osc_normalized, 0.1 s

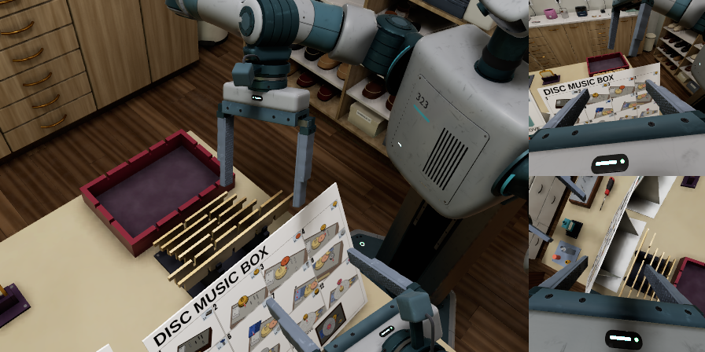R 506 -14 314, 22 43 -88, 52 -81 -27, 128. L 518 173 320, 1 -86 -51, -99 -8 11, 128. Camera 759 383 906, -35 -54 -77, -88 47 7

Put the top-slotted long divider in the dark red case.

[0.036, -0.010, -0.017, -0.041, -0.020, -0.045, -1.00, 0.000, 0.000, 0.000, 0.000, 0.000, 0.000, -1.00]
